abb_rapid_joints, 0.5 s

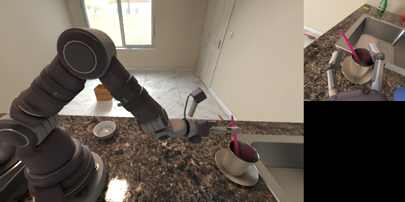R joints 40 43 -1 111 -21 -47 134, 364 -232 172, 87 -43 -25, -29 -85 44, 52. Camera 60 -274 408, 57 62 -54, 74 -67 0
MoveAbsJ [39.9,42.8,-1.4,110.5,-21.3,-46.6,134.5], vmax, fine, tool0;
g_MoveTo 52.0;

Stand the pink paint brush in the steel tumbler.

MoveAbsJ [40.6,37.9,-2.2,117.3,-24.2,-47.8,131.9], vmax, fine, tool0;
g_MoveTo 91.8;
